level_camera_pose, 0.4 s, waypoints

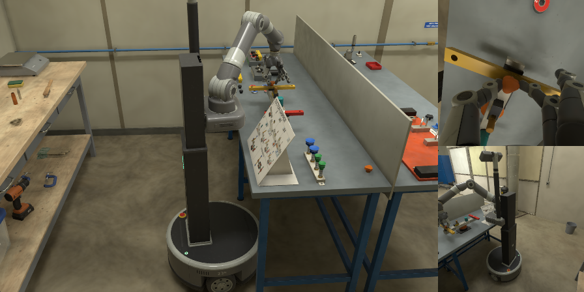R 334 915 2329, 0 100 0, 92 1 40, 28, tips 0 -27 176, 30 97 176, 0 25 178, -30 102 173. Base. Camera 1078, -1 51 86, 100 1 0
R584729832500600500592501540028t500500500i500500500m500500500r500500500 B500500500

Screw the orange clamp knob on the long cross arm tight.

R583729832500600500589500454014t500521492i500499500m500471488r500498501
